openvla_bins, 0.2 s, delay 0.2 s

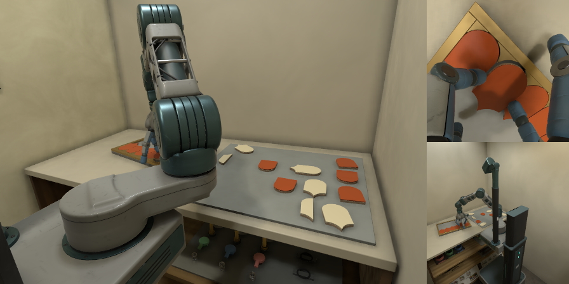R -182 33 949, 7 93 35, -78 -17 60, 51, tips 0 -35 157, 97 0 156, 0 35 157, -97 0 156. Base. Camera 379, -5 -94 -33

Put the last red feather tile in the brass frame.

128 131 128 128 128 129 57 128 128 128 128 128 128 128 128 128 128 128 128 128 128 128
